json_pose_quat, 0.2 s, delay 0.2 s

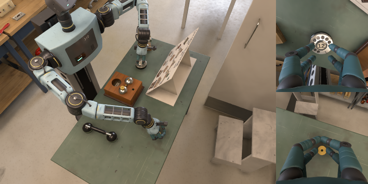R 693 -52 896, 42 24 -88, 50 -87 0, 0, tips 19 -9 127, 19 4 126, -19 17 130, -19 -17 130. L 292 278 930, -10 -8 -99, 58 -81 1, 34, tips 18 25 131, 19 -25 131, -19 -25 131, -19 25 131. Base. Camera 877 -399 1953, -36 39 -85, 78 62 -5
{"right": {"position": [0.693, -0.052, 0.896], "rotation": [0.063, -0.936, -0.250, -0.240], "gripper": 0.000, "thumb": [0.019, -0.009, 0.127], "index": [0.019, 0.004, 0.126], "middle": [-0.019, 0.017, 0.130], "ring": [-0.019, -0.017, 0.130]}, "left": {"position": [0.292, 0.278, 0.930], "rotation": [0.022, 0.951, 0.304, -0.058], "gripper": 0.034, "thumb": [0.018, 0.025, 0.131], "index": [0.019, -0.025, 0.131], "middle": [-0.019, -0.025, 0.131], "ring": [-0.019, 0.025, 0.131]}, "base": [0.000, 0.000, 0.000]}

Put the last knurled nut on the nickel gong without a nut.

{"right": {"position": [0.608, -0.017, 0.938], "rotation": [0.071, -0.930, -0.272, -0.237], "thumb": [0.019, -0.008, 0.127], "index": [0.019, 0.003, 0.125], "middle": [-0.019, 0.002, 0.124], "ring": [-0.019, -0.003, 0.124]}, "left": {"middle": [-0.019, -0.024, 0.131]}}
